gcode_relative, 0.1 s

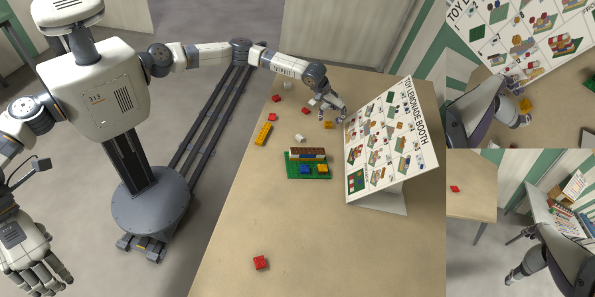R 539 -315 273, 0 0 -100, 100 0 0, 96, tips 15 -12 123, 21 106 124, 4 106 125, -13 107 122, -28 104 102. L 562 692 59, 0 -1 -100, -77 -64 0, 52, tips 15 -13 124, 24 -80 125, 6 -80 125, -10 -40 66, -22 -39 60. Base. Camera 922 -151 838, -52 40 -76, 64 77 -3

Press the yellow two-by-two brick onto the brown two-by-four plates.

T2 G91 G1 X-0.2 Y3.9 Z-2.9 A0.1 B-0.1 C1.6 S51.9
